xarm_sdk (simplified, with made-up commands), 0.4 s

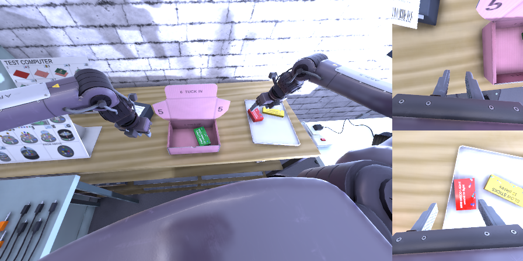R 480 -493 104, 31 -2 -95, -9 -100 -1, 79. L 480 95 132, 19 -9 -98, -42 -91 0, 30. Base. Head -18 56. Camera 123 -24 609, 53 -17 -83, -31 -95 0
right.set_servo_cartesian([479.7, -493.2, 104.1, -179.6, -18.0, -5.1])
right.set_gripper_position(609)
left.set_servo_cartesian([479.7, 95.5, 132.1, 180.0, -11.9, -24.8])
left.set_gripper_position(229)
base.move(0.0, 0.0, 0.0)
head.move(-18.0, 55.9)

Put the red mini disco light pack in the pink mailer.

right.set_servo_cartesian([489.8, -512.0, 77.4, -180.3, -18.1, -5.2])
left.set_servo_cartesian([479.8, 95.5, 131.9, 180.0, -11.9, -24.8])
base.move(0.1, 0.1, 0.0)
